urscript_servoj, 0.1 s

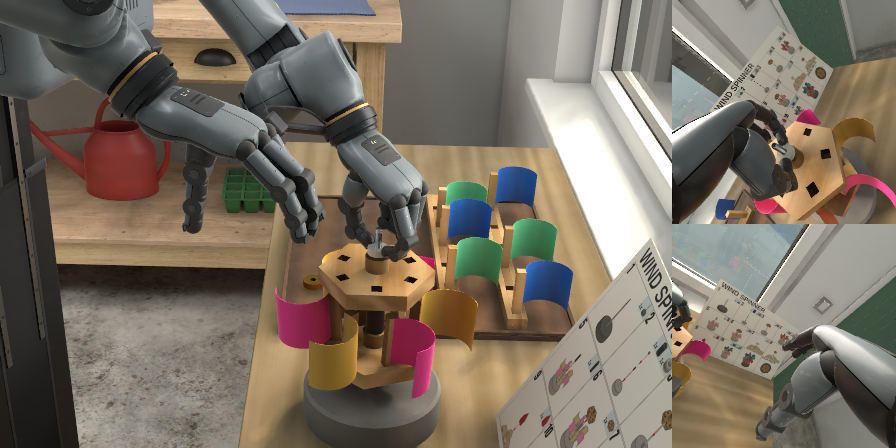R joints 53 124 -59 134 -108 30 -131, 466 -295 379, 22 1 -98, 97 6 22, 96, tips 17 -13 122, 29 106 123, 6 107 125, -18 107 121. L joints 32 21 -55 110 9 -82 52, 516 -53 229, 3 -2 -100, -95 31 -3, 9, tips 18 -28 108, 25 -62 109, 6 -44 66, -13 -42 58. Torso joints 780. Base. Camera 828 -1047 812, -31 83 -47, 93 36 2
servoj([0.9239, 2.1564, -1.0268, 2.3439, -1.8829, 0.5154, -2.2919]) # right
rq_move(0) # right
set_thumb([0.017, -0.013, 0.122]) # right
set_index([0.029, 0.106, 0.123]) # right
set_middle([0.006, 0.107, 0.125]) # right
set_ring([-0.018, 0.107, 0.121]) # right
servoj([0.5525, 0.3630, -0.9628, 1.9267, 0.1573, -1.4238, 0.9030]) # left
rq_move(232) # left
set_thumb([0.018, -0.028, 0.108]) # left
set_index([0.025, -0.062, 0.109]) # left
set_middle([0.006, -0.044, 0.066]) # left
set_ring([-0.013, -0.042, 0.058]) # left
set_torso([0.780])
set_base([0.000, 0.000, 0.0000])

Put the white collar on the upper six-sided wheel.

servoj([0.9239, 2.1556, -1.0267, 2.3435, -1.8831, 0.5159, -2.2919]) # right
set_index([0.029, 0.106, 0.124]) # right
servoj([0.5488, 0.3631, -0.9661, 1.9208, 0.1529, -1.4148, 0.9047]) # left
rq_move(238) # left
set_thumb([0.018, -0.029, 0.108]) # left
set_index([0.025, -0.061, 0.109]) # left
